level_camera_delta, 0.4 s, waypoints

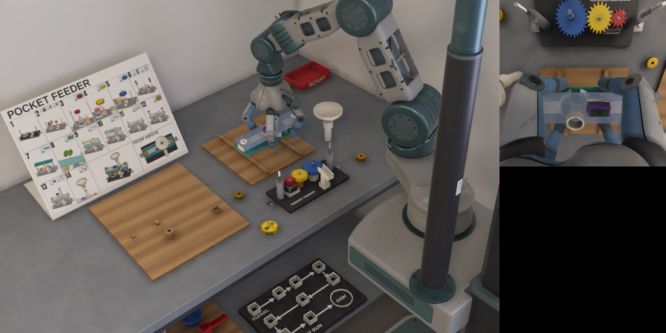R -14 1049 1461, -1 100 1, -99 -1 14, 78, tips 0 -48 157, 48 0 157, 0 49 157, -49 0 157. Base. Camera 1148, -5 62 78, 100 8 0

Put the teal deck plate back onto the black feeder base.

R536473458499499499485t500517495i472500491m500471491r529500491
